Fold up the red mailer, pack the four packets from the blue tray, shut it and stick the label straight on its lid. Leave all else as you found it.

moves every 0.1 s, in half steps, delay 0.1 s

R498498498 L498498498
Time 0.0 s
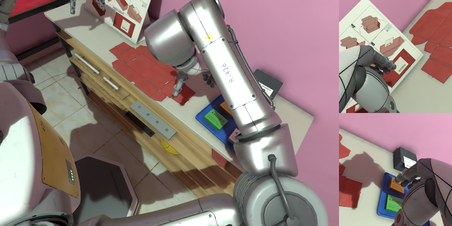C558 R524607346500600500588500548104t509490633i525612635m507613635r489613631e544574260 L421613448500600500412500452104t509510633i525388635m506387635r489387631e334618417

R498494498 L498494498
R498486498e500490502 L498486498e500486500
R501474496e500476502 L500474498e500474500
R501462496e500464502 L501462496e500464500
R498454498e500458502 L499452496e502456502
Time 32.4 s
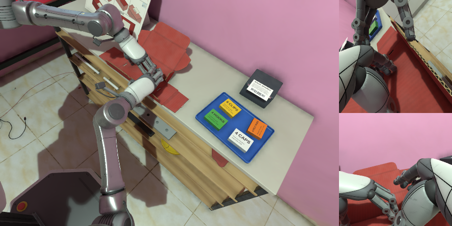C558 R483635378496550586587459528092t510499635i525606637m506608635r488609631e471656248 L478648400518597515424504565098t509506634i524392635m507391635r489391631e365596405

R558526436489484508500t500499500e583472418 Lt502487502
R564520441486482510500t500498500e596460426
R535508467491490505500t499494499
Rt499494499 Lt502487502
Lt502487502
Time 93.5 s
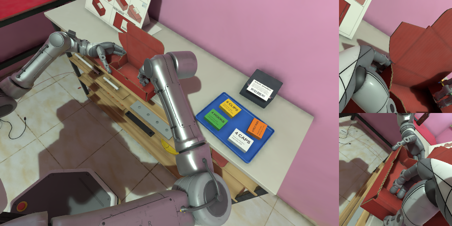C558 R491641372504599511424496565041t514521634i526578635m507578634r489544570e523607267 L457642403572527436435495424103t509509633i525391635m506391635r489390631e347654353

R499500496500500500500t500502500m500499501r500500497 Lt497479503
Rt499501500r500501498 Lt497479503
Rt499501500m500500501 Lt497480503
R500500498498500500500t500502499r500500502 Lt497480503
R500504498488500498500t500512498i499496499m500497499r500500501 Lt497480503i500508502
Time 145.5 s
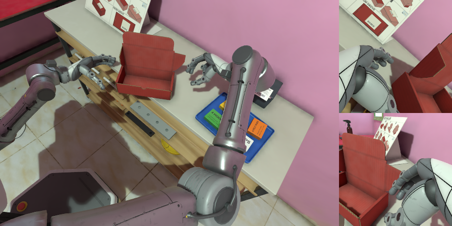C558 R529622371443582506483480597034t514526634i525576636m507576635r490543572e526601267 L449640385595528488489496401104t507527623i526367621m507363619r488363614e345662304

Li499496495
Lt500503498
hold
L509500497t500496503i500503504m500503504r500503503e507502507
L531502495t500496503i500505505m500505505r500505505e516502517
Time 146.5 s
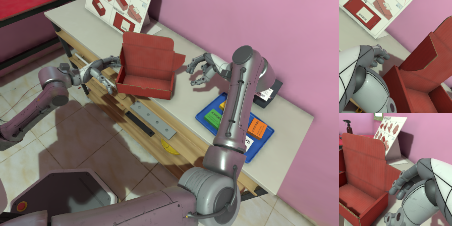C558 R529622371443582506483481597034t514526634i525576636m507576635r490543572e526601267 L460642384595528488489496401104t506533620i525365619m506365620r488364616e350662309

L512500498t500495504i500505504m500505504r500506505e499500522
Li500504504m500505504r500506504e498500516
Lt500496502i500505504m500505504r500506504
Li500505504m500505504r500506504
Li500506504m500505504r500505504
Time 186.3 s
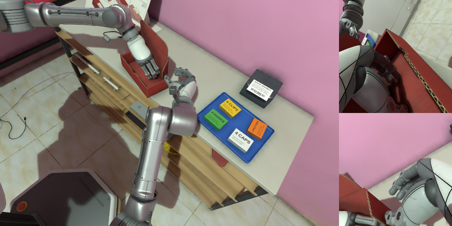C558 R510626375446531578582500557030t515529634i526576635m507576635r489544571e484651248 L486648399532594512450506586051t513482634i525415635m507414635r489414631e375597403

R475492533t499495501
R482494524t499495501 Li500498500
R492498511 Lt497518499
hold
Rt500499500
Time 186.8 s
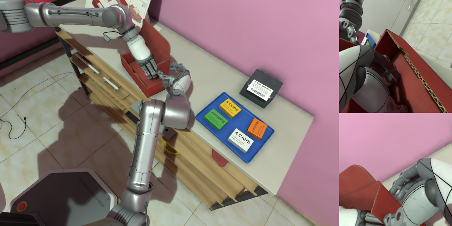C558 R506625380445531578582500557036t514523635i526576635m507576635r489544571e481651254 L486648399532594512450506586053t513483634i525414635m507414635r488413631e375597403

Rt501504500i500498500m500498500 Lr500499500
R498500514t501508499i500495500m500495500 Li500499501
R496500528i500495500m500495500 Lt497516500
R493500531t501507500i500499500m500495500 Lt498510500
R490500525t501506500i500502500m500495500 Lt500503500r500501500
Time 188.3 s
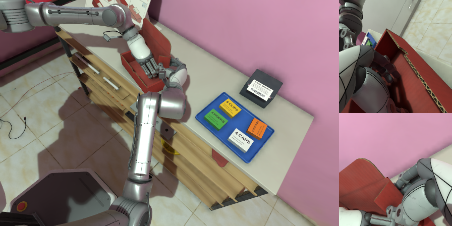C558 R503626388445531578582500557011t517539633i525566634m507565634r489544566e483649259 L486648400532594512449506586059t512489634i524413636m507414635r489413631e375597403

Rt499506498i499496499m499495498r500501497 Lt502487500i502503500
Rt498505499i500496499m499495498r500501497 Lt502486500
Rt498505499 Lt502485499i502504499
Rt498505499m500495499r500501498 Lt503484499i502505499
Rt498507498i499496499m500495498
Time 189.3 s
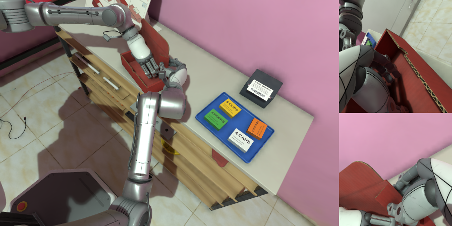C558 R503626388445531578582500557003t517543632i525562633m507562633r489546560e483649259 L486647401532594513449506586054t513484634i526414635m507414635r489414632e375597403

Rt500499500i500501500m500501500 Lr499501499
R498500500i500501500m500501500
R498500498t500499500i500501500m500501500
R501500492t500499500i500501500m500501500 Lt502488498i499504500
R506500485t499496500i500504500m500504500
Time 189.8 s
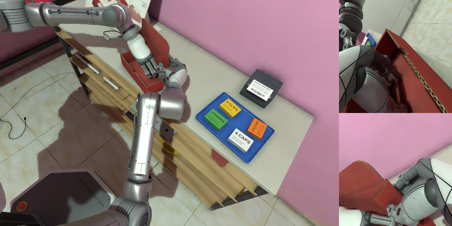C558 R503625387445531578582500557008t517540633i525565635m507565634r489546560e483649258 L486648400532594512450506586050t513481634i526415635m507414635r489414631e375597403

R512498477t498489501i500509500m500509500r500498504 Lt502490499
R519496467t497483501i500515500m500514500r500499506 L499522496t501492499
R530496452t497480500i500517500m500514500r500499506 L499518496
R539496441t498488500i500508500m500507500r500499506 L499510496t501493500
R544494436500498500500t499497500i500501500r500499505 L499500496t501494500
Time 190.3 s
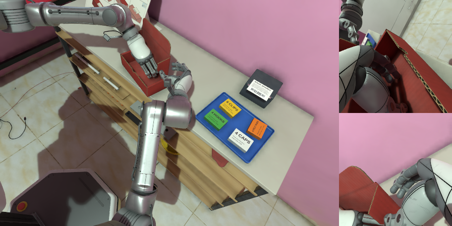C558 R508625378446531578582500557045t514521634i525583635m507581635r489545566e486650251 L486648400532594512450506586049t514480633i525415635m507414635r488414631e375597403

R544492440498498498500i500497501m500499501r500499504 L502494500t501495500
R536490451493498493500 L509492505t500499500i500500501r501500500
R530484464484498483500 L515492508t499504500i500497500
R528480476474496470500 L513494510t499508501r500499500
R528478486462492458500 L507494505500498500500t499508501i500497500
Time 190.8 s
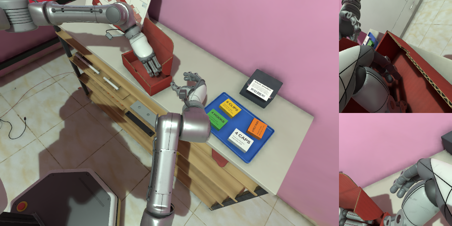C558 R519623365448542574581498558044t514521634i525581636m507581636r489544571e496645238 L489647402532594511449507586045t514477633i525417636m507414635r489414631e377597403

R527476494451492448500 L498488500500492500500
R524474502447490439500 L489478494500488500500i500499500e482488509
R519474507443490437500 L479464489500488498500e472482514
R517476511446492441500 L472450486500490498500
R510480512457494453500 L462438486
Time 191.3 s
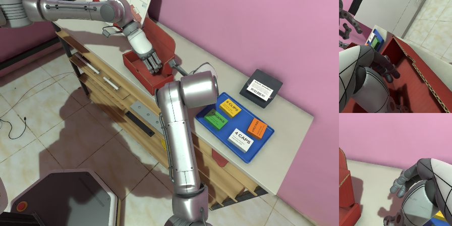C558 R527619364478590539572487568044t514521634i525581636m507581636r489544571e519622246 L487641401531594513443507582053t513484634i525414635m507414635r488414631e374594404

R505488509471496467500 L451436488498498502500
L438450493496496501500
R500498500497498495500 L429466499488488502500
L417480512473472506500
L415486527458454510500
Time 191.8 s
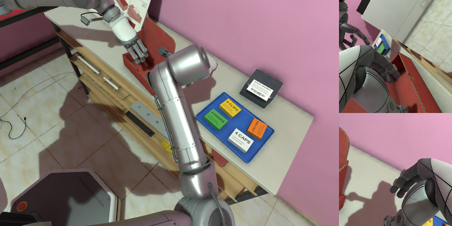C558 R529617365497598521567486573044t514521634i525581636m507581636r489544571e524610255 L471628399529595510436512576053t513484634i525414635m507414635r488414631e358588408

L425494541450444512500e419494498
L444498550445438514500e436496494
L465500555443436514500e457502493
L483502556443436514500e476500496
L491506557443436514500e486500498
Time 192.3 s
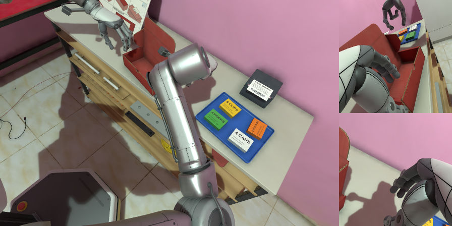C558 R529617365497598522567486573044t514521634i525581636m507581636r489544571e525610255 L456627411521595476406526520053t513484634i525414635m507414635r488414631e338587408

R498498498 L497504556443436514500e492498499
L500504555446436512500
L507504548448436512500
L515504537450438512500
L522502526454446511500
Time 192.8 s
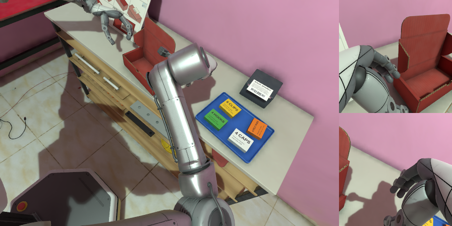C558 R529617365497598522567486573044t514521634i525581636m507581636r489544571e524610255 L457628424535576445412507453053t513484634i525414635m507414635r488414631e335586407

L529498509464458509500
L529498496477470507500
L517498493490484502500
L505498495
hold
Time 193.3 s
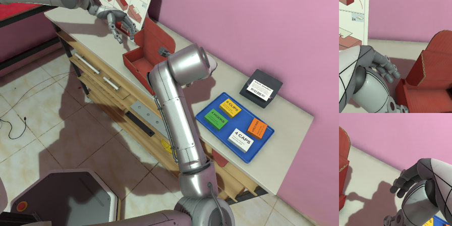C558 R529618365496598522567486573044t514521634i525581636m507581636r489544571e524610255 L463627426547564440429487430053t513484634i525414635m507414635r488414631e337584408

hold
L500498498500500500500
hold
R499498496
R499496494
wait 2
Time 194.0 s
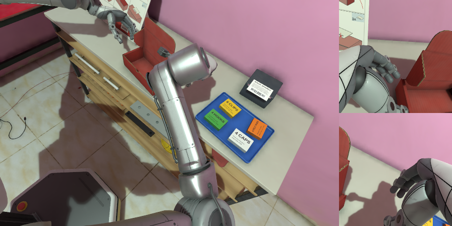C558 R529617364497598522567486573044t514521634i525581636m507581636r489544571e525610255 L463627426548564440429487430053t513484634i525414635m507414635r488414631e337584408

hold
Ri500501500
Rt499495501i499507501m499491495
Rt497484502i496518502m499476481
Rt496477501i493526500m499467459
Rt496476499i494523498m500478458
Rt498483497i495513496m501491466
Rm501497486
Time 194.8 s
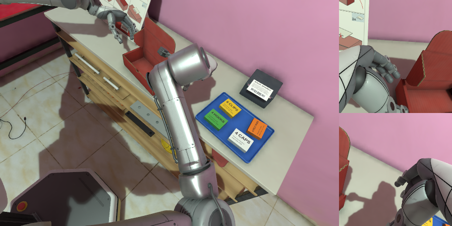C558 R529617364497598522567486573062t510499635i519607636m505548598r489544571e525610255 L463627426548564440429487430053t513484634i525414635m507414635r488414631e337584408

Rm501498493
Rm500500496
Rm500501497
R503500496t501505501i500492502
R519502483491502495500t501508501i499489502
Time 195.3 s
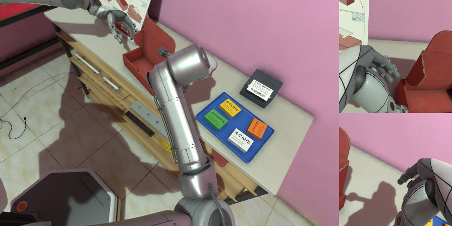C558 R529617364497598522567486573073t509490633i517612634m507547581r489544571e525610255 L463627426548564440429487430053t513484634i525414635m507414635r488414631e337584408

R538506465481504489500t502511501i500487501
R547506459478504486500t502511500i500488500e520466489
R547506459478506486500t502511500i500491500
R547506459476506486500t501505500i500496500
R547508459476504486500t501505500i500497500
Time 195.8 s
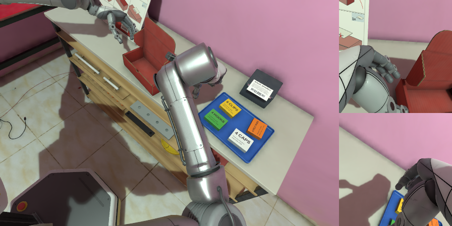C558 R539619356506600507569491572050t511504634i517594635m507547580r489544571e528605252 L463627426548564440429487430053t513484634i525414635m507414635r488414631e337584408

R547508461476504486500i500497500
R547506461476506486500t500509500i500491500m500500498r500500499
R547508459478506486500t500501500i499500500m500500499r500500501
R542508462480504487500t500501500i500502500m500499500
R526504476485502492500t500498500m500500501r500500501
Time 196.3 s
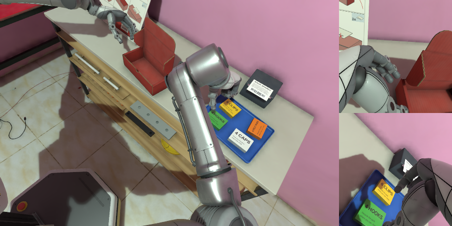C558 R552622345518597484571498570038t512512634i516587636m507547579r489544571e531599249 L463627426548564440429487430053t513484634i525414635m507414635r488414631e337584408

R507498491t500499500i500502500
R500498498
hold
R498504500
R495534503
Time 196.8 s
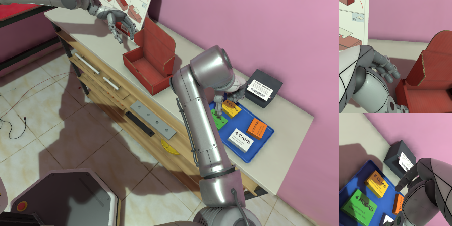C558 R556622341521595477572500569043t512510634i516592636m507547580r489543572e532597249 L463627426548564440429487430053t513484634i525414635m507414635r488414631e337584408

R493566505e488528500
R493574505
R495566503
R496554501
R496546499
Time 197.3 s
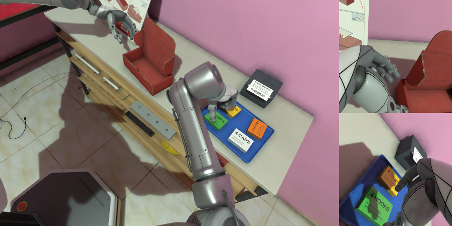C558 R555637343521595477572501569043t512510634i516592636m507547580r489543572e529604248 L463628426547564440429487430053t513484634i525414635m507414635r488414631e337584408

R500536498
R500528498
R498516498
R498504498
hold
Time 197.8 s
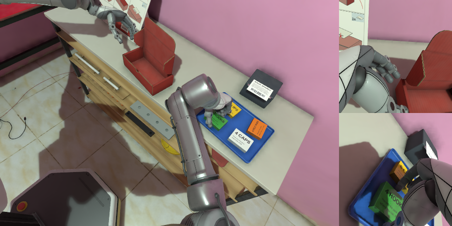C558 R555647343521595477572501569043t512510634i516592636m507547580r489543572e527608248 L463627426548564440429487430053t513484634i525414635m507414635r488414631e337584408

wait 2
Ri500499500
R500500498t500503500i500495500
hold
R498500498i500496500
Rt500502500i500495500
Rt500502500i500495500
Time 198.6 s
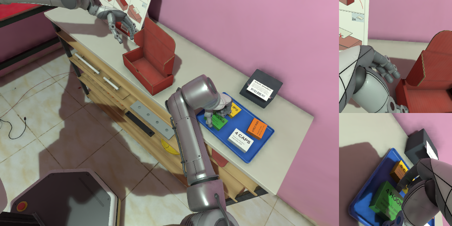C558 R555647343521595478572500569038t512513634i516587636m507547580r489543572e527609248 L463627426548564440429487430053t513484634i525414635m507414635r488414631e337584408

Rt500502500i500495500
R500496500t500502500i500495500
R500480498t499500500i500497500
R498460498500498500500t500505500i501494499m500500498r500500498
R494448497500496498500t500510499i501490498m500500496r500500497
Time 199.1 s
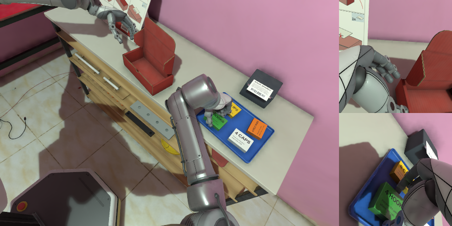C558 R555646343521595478572500569035t512513634i516582636m507547580r489543572e527608248 L463628426548564440429487430053t513484634i525414635m507414635r488414631e337584408

R484448498500490498500t500512499i501490498r500500497e512474500
R450456496500472500500t501513498i501489498m500500497r500500497e513478482
R412462495500450502500t501513499m500500497r500500497e511484469
R379468496500432502500t501512499m500500497r500500497e510486463
R360470501500418502500t501512499m500500497r500500497
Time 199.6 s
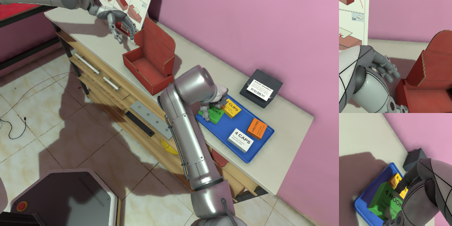C558 R544634343526595483555500583033t513515634i517581635m507547575r489544567e530603244 L463628426547564440429487430053t513484634i525414635m507414635r488414631e337584408

R353476512500414502500t501512499m500500497r500501497
R357482525500414502500t501512499m500500497r500501497
R369488547500420502500t501512499m500500497r500501497
R384492569500430502500t501512499m500500497r500501497
R396496595499440504500t501512499m500501497
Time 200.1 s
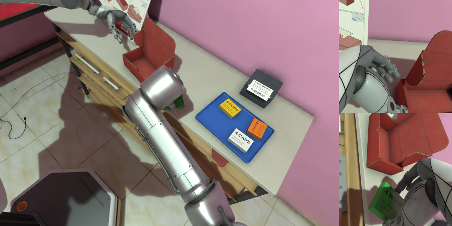C558 R508628349532595505483500599033t513515634i517581635m507547571r489545563e531599244 L463627426548564440429487430053t513484634i525414635m507414635r488414631e337584408

R402498614501448504500t501512499r500501499
R404498625502456502500t501512499r500501499
R410500626502464502500
R429500621502478502500
R452504612502488500500
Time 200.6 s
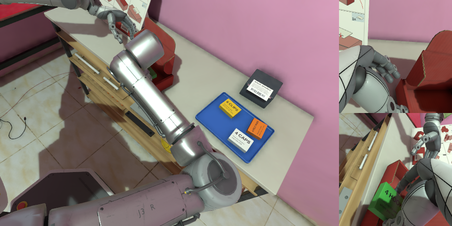C558 R484628377526595517444501583033t513515634i517581635m507548568r489546560e524597276 L463628426547564440429487430053t513484634i525414635m507414635r488414631e337584408

R483510597
R508516578
R517522549
R512530524
R507542507
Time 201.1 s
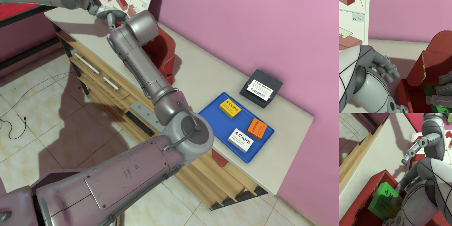C558 R478632404524595518437501578033t513515634i517581635m507548568r489546560e514594295 L463628426548564440429487430053t513484634i525414635m507414635r488414631e337584408

R502552500
R500550498502500500500
R498544498
R500530498
R498518498
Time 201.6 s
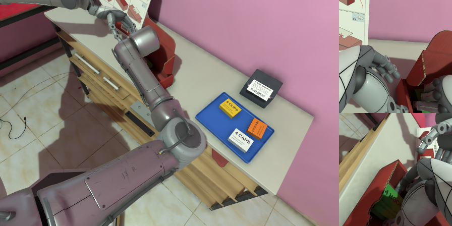C558 R479644405524595519437500578033t513515634i517581635m507548568r489546560e511601294 L463628426548564440429487430053t513484634i525414635m507414635r488414631e337584408

R498506498
hold
R501498496
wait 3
Rt500506499i500494499
Rt500499500i500499500
Ri500501500
R500498498
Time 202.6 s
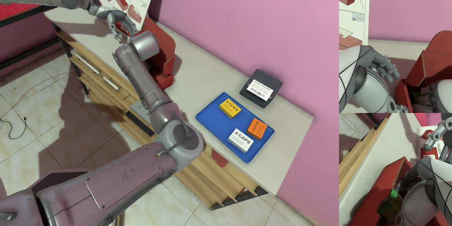C558 R479647405524595519437500578034t513514634i516581635m507548568r489546560e510603293 L463628426548564440429487430053t513484634i525414635m507414635r488414631e337584408

Rt500499500i500501500
Ri500501500
Rt499496500i500505500m500500501r500500501
Rt499494500i500510500m500499506r500498505
Rt499495500m500498508r500499506
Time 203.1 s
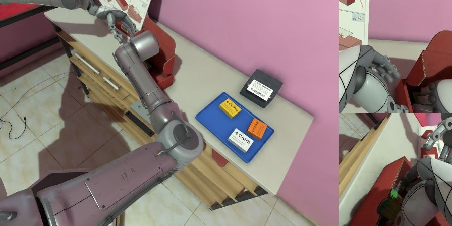C558 R479647405524595519437500578039t512511634i516585635m507548568r489546560e510603293 L463628426548564440429487430053t513484634i525414635m507414635r488414631e337584408

Rt500499500m500498508r500499506
Rm500500506r500499506
Rm500501504r500499505
Rt500501500m500501503r500499504
hold
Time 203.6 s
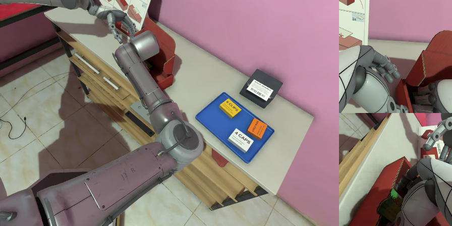C558 R479647405524595519437500578045t512509634i516593635m507547579r489544570e510603293 L463628426548564440429487430053t513484634i525414635m507414635r488414631e337584408

R501492496
R501484496
R498458498
R497424495
R495416483
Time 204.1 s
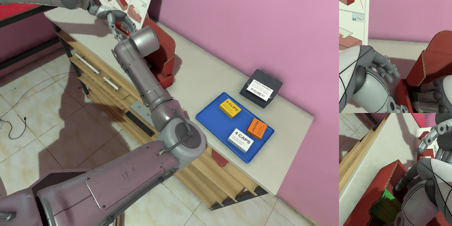C558 R479641405524595520437500578045t512509634i516593635m507547580r489544571e511601294 L463628426548564440429487430053t513484634i525414635m507414635r488414631e337584408

R490436462
R496460437e532488462
R511472415500502500500e544494440
R536480394500508500500
R565486378498514502500
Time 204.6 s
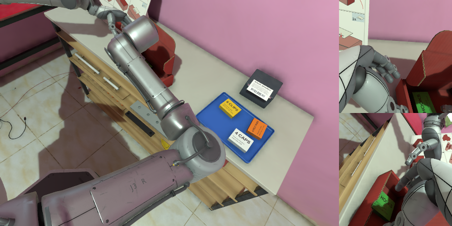C558 R479628390525595520438500579045t512509634i516593635m507547580r489544571e519595286 L463628426548564440429487430053t513484634i525414635m507414635r488414631e337584408

R585490369498516502500
R593490369498516502500
R598492373498512500500
R607494381
R620494393498498500500
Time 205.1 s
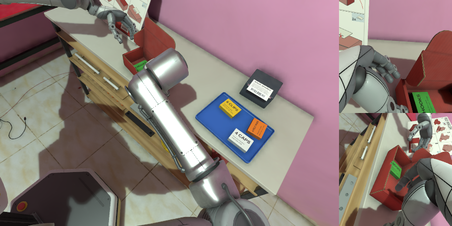C558 R500625360527595517448499585045t512509634i516593635m507547580r489544571e533593251 L463627426548564440429487430053t513484634i525414635m507414635r488414631e337584408

R633494411498492502500
R644494431498490502500
R652494446498486500500
R656494461498484500500
R658492474498482500500
